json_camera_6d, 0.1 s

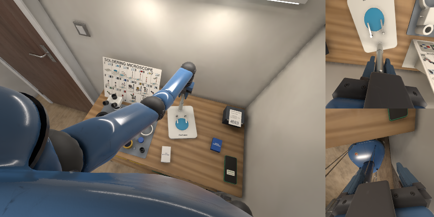R 244 439 663, 1 47 88, 95 25 -15, 94. L 128 -81 932, 0 51 86, -93 -31 18, 29. Base. Camera 941, 0 -52 -86
{"right": {"position": [0.244, 0.439, 0.663], "rotation": [0.297, -0.843, 0.449, 0.955, 0.255, -0.153], "gripper": 0.094}, "left": {"position": [0.128, -0.081, 0.932], "rotation": [-0.358, 0.800, -0.481, -0.934, -0.307, 0.183], "gripper": 0.029}, "base": [0.000, 0.000, 0.000]}

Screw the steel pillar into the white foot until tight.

{"right": {"position": [0.243, 0.439, 0.663], "rotation": [0.297, -0.843, 0.449, 0.955, 0.255, -0.153], "gripper": 0.094}, "left": {"position": [0.128, -0.081, 0.932], "rotation": [-0.241, 0.832, -0.500, -0.970, -0.207, 0.123], "gripper": 0.036}, "base": [0.000, 0.000, 0.000]}
